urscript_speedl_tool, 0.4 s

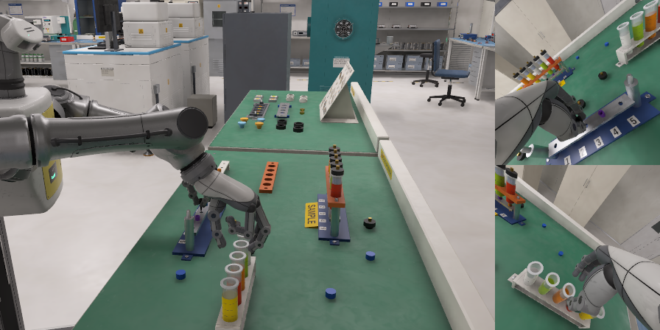R -20 415 761, 0 100 0, 99 0 -14, 41, tips 14 22 134, 26 79 135, 6 79 135, -11 44 71. L -123 484 1108, 0 100 0, -99 0 13, 3, tips 17 -40 134, 26 -59 136, 7 -58 134, -11 -47 60. Base. Camera 567, 0 33 94, 100 0 0

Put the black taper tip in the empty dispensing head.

speedl(in_tool([0.001, 0.001, 0.001, 0.00, 0.00, 0.00]), a=5) # right
rq_move(154) # right
set_thumb([0.000, 0.000, 0.000]) # right
set_index([0.000, 0.000, 0.000]) # right
set_middle([0.000, 0.000, 0.000]) # right
set_ring([0.000, 0.000, 0.000]) # right
speedl(in_tool([-0.001, -0.002, 0.031, 0.00, 0.00, 0.00]), a=5) # left
rq_move(249) # left
set_thumb([-0.001, 0.023, 0.006]) # left
set_index([0.003, -0.014, 0.004]) # left
set_middle([0.000, -0.008, 0.002]) # left
set_ring([0.000, 0.000, 0.000]) # left
set_base([0.000, 0.000, 0.000])
